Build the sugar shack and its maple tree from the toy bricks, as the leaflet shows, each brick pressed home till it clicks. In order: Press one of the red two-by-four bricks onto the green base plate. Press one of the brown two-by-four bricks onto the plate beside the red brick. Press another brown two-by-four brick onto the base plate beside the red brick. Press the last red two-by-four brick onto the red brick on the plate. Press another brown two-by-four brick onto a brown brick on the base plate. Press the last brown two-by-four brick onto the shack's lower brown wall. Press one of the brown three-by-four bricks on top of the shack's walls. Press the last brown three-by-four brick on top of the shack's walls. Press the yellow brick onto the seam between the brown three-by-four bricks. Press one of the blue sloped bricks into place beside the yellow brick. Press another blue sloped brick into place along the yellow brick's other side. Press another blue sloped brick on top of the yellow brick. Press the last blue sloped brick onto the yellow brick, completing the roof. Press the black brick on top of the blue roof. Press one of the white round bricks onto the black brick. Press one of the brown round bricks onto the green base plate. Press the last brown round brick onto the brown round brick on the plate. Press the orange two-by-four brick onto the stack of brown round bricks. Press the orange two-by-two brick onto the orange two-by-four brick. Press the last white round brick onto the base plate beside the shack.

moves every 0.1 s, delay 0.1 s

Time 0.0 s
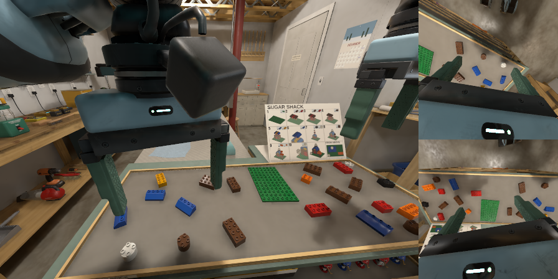C525 R569517305500600500406500466110e624496262 L488531284501600500406501467110e420501257 E480525

hold
R500497500 L500497500e501504504
R500489499e501492500 L501489499e503507510
R500481499501500500500e501484500 L501481499501500500500e506504512
R501476499e500479498 L500476499e507498509
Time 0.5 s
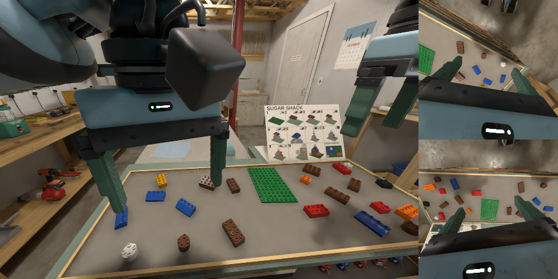C525 R569516305500600500406500466110e624498263 L488530284501600500405501467110e420505260 E480525

R501475499e499477498 L500475499e508494506
R500476499e499477498 L500477500e507489503
R499480501e499478498 L500481501e504485499
R499488502e501481499 L500487501e500486498
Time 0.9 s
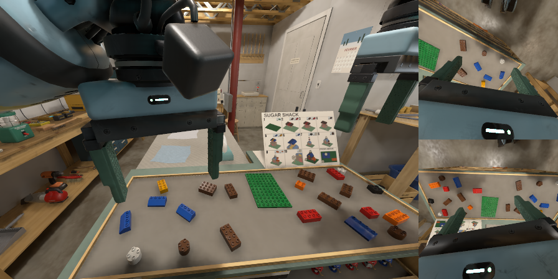C525 R568515308500600501406500466110e623498265 L487530287501600501406501467110e422512266 E480525

R499497502499500500500e502489501 L499496501499500500500e499492499
hold
L500502501
hold
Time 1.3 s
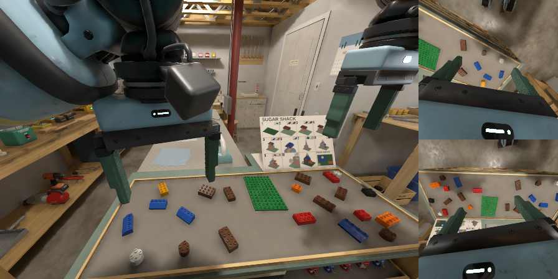C525 R567519311500600500406500466110e622498267 L486533289501600500406501467110e421514267 E480525

hold
hold
B500498500
B501494499
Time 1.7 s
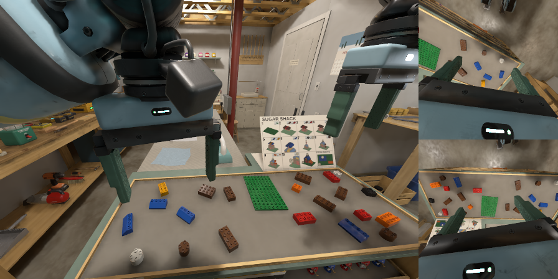C525 R567519311500600500406500466110e622498267 L486533289501600500406501467110e421514267 E480525

B503489498
B503485497
B504481497
B505477497
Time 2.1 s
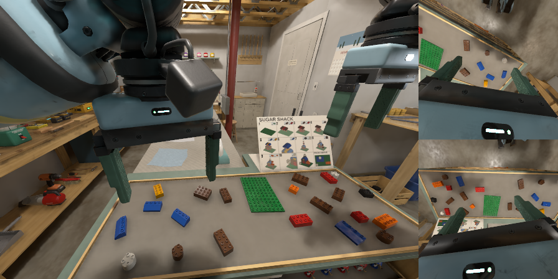C525 R567519311500600500406500466110e621497267 L486533289501600500406501467110e420514266 E480525

B505474496
B506471495
B507468495
B507466495
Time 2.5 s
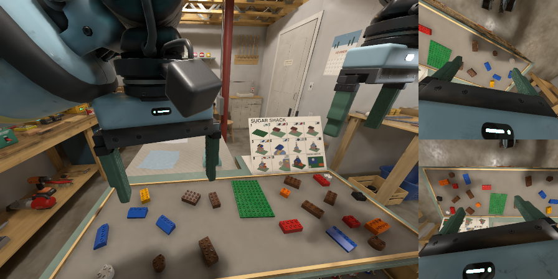C525 R567519311500600500406500466110e621498267 L486533289501600500406501467110e420514266 E480525

B507465494
B507464494
B507463494
B507463494
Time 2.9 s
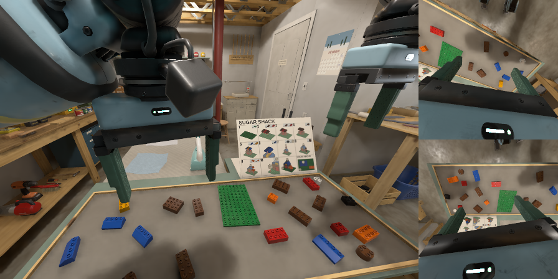C525 R567519311500600500406500466110e620498266 L486533289501600500406501467110e419514266 E480525

B508464494
B508465494
B507466494
B506468495
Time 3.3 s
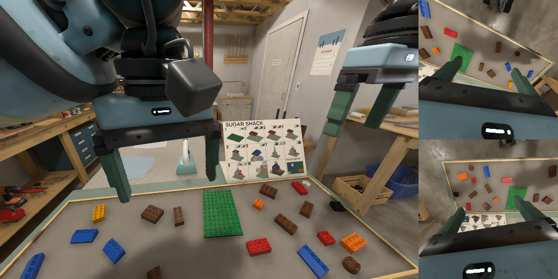C525 R567519311500600500406500466110e620498266 L486533289501600500406501467110e419514266 E480525

B506470496
B505473496
B505477496
B504480496
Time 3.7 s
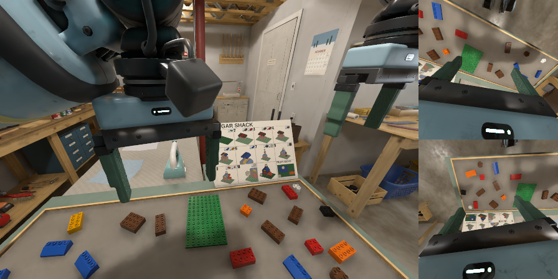C525 R567519311500600500406500466110e621498266 L486533289501600500406501467110e420514266 E480525

B503484497
B502489498
B502493499
hold
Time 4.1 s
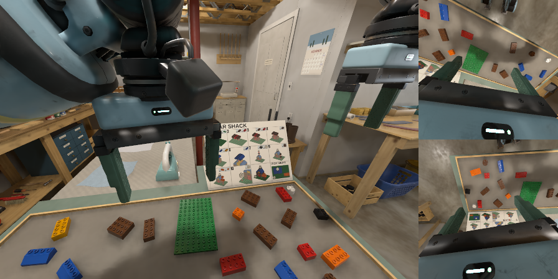C525 R567519311499600500406500466110e621498267 L486533289500600500406500467110e420514267 E480525

B500499500
B500499500
B500497500
B501496499
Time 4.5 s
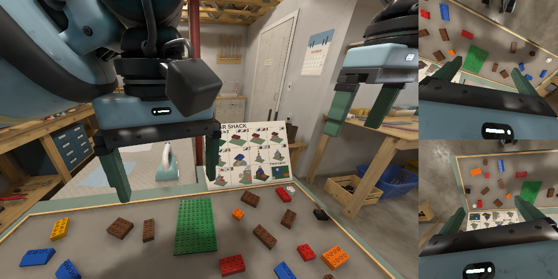C525 R567518311500600500406500466110e622498267 L486533289501600500406501467110e421514267 E480525

B501495499
B501495499
B501494499
B502493499
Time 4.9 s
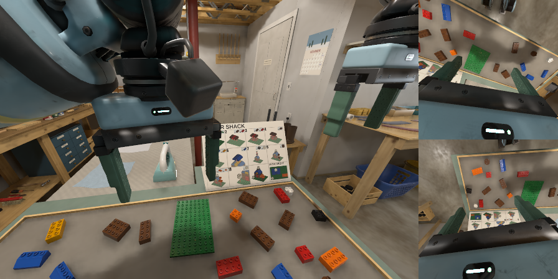C525 R567519311500600500406500466110e622498267 L486533289501600500406501467110e421514267 E480525

B502492499
B502492499
B502492499
B502491498
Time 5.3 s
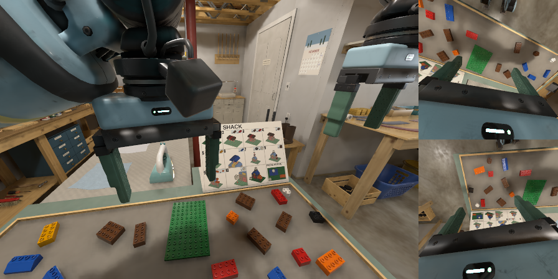C525 R567519311500600500406500466110e622498267 L486533289501600500406501467110e421514267 E480525

B502490498
B502490499
B502490499
B502490498
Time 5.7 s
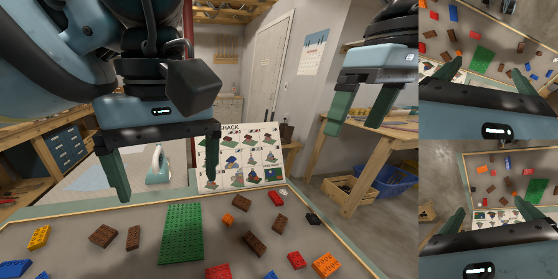C525 R567519311500600500406500466110e621498267 L486533289501600500406501467110e421514267 E480525

B502490498
B502490498
B502490498
B502490499
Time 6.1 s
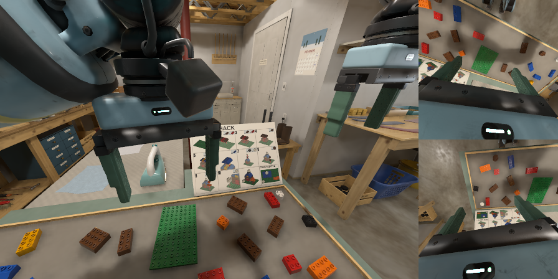C525 R567519311500600500406500466110e622498267 L486533289501600500406501467110e421514267 E480525

B502490499
B502491499
B502492498
B501493498
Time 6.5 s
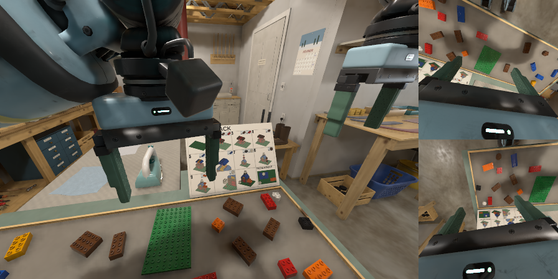C525 R567519311500600500406500466110e622498267 L486533289501600500406501467110e421514267 E480525

B501493499
B501494499
B501495499
B501495499
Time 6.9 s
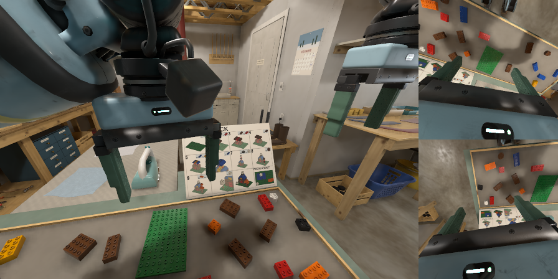C525 R567519311500600500406500466110e622498267 L486533289501600500406501467110e421514267 E480525

B501496500
hold
B500499500
hold
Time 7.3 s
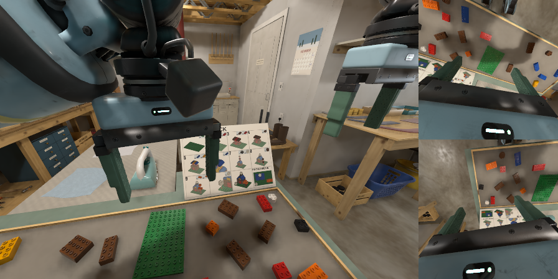C525 R567519311500600500406500466110e622498267 L486533289501600500406501467110e421514267 E480525

hold
B501499500
hold
B500499500
B500498499
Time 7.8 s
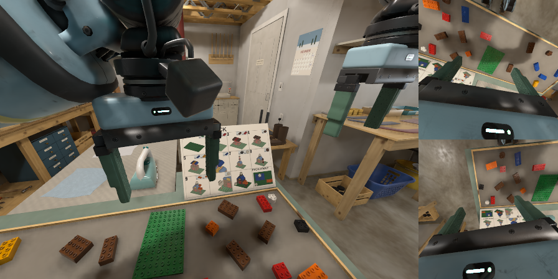C525 R567519311500600500406500466110e622498267 L486533289501600500406501467110e421514267 E480525

hold
B500498500
B501497500
B501497500
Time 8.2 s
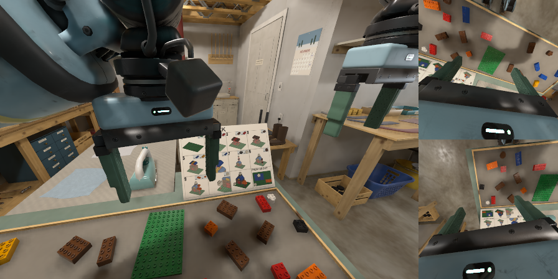C525 R567519311500600500406500466110e622498267 L486533289501600500406501467110e421514267 E480525

B501497499
B501496499
B501496499
B500496500
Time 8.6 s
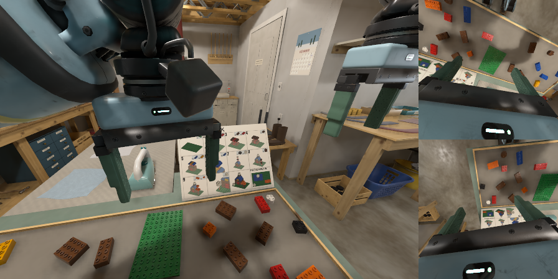C525 R567519311500600500406500466110e622498267 L486533289501600500406501467110e421514267 E480525

B500496500
B501496499
B501495499
B501495499
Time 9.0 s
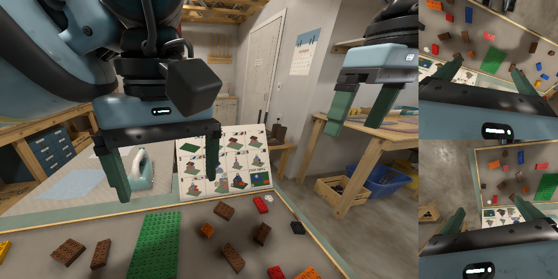C525 R567519311500600500406500466110e622498267 L486533289501600500406501467110e421514267 E480525

B501495499
B501495499
B501495499
B501495499
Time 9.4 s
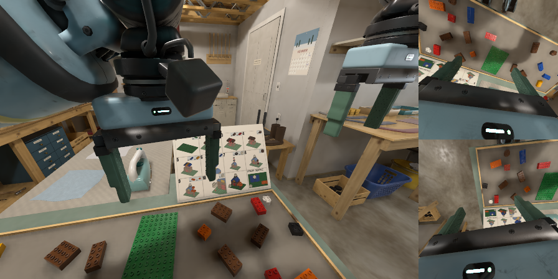C525 R567519311500600500406500466110e622498267 L486533289501600500406501467110e421514267 E480525

B501495499
B501495500
B501495500
B501495499
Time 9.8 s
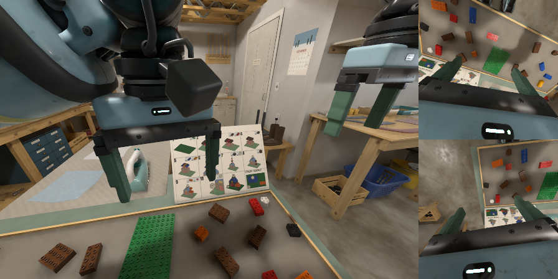C525 R567519311500600500406500466110e622498267 L486533289501600500406501467110e421514267 E480525

B501495499
B502495499
B502495499
B501495499
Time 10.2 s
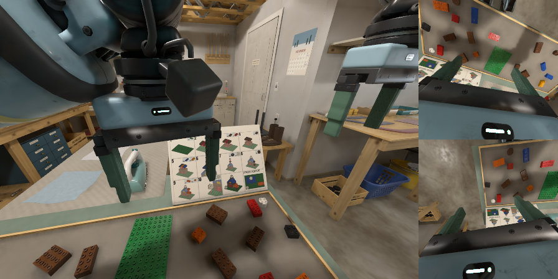C525 R567519311500600500406500466110e622498267 L486533289501600500406501467110e421514267 E480525

B500495499
B501495499
B501495500
R500500501 B501496500
